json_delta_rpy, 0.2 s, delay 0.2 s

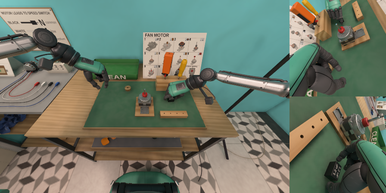R 519 -151 31, 33 4 -94, -11 99 0, 33, tips 15 14 125, 15 80 126, 6 43 74, -10 40 66, -21 39 60. L 486 199 154, 0 0 -100, -26 97 0, 7, tips 15 -31 125, 16 -62 126, 7 -44 74, -10 -40 66, -22 -39 60. Base. Head 0 39. Camera 150 0 452, 67 0 -74, 0 -100 0

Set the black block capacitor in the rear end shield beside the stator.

{"right": {"grip": 0.25, "thumb": {"thumb_x": 0.0, "thumb_y": 4.5, "thumb_z": 0.0}, "index": {"index_x": 0.8, "index_y": -4.5, "index_z": 0.0}}}
